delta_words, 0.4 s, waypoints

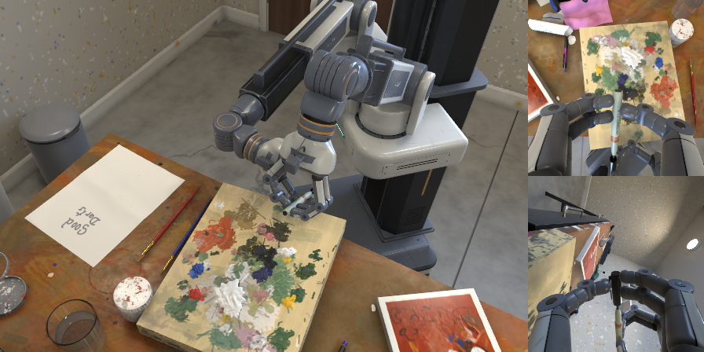R 108 713 622, 78 2 -63, 29 -90 33, 9, tips 0 -14 129, 12 12 130, -12 12 130. L 42 662 520, -23 91 -35, -85 -1 52, 6, tips 0 13 129, 12 -10 130, -12 -10 130. Camera 836, 0 74 67, 100 1 0

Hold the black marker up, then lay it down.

R left 5 up 5 near 8 tipaway 0 close 9t500504497i500496498m500496498 L right 0 close 6t500495497i500504498m500504498
